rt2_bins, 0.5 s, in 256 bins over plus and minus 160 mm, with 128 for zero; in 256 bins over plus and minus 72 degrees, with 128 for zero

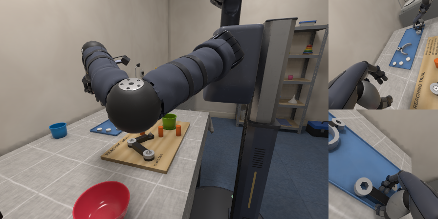R 641 -372 767, 0 0 -100, 100 0 0, 31, tips 15 24 124, 24 69 125, 6 71 125, -10 40 66, -21 40 60. L 521 240 1014, 10 -9 -99, -75 64 -14, 35, tips 15 -21 125, 24 -72 126, 6 -72 126, -10 -40 66, -21 -39 60. Base. Camera 57 755 1185, 32 -89 -32, -94 -34 -2

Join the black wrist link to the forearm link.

0 128 128 127 128 128 128 206 128 132 128 128 122 128 128 123 128 128 128 128 128 128 128 128 128 128 128 128 128 161 128 128 128 128 128 128 128 128 128 128 128 128 128 128 128 128 128 128
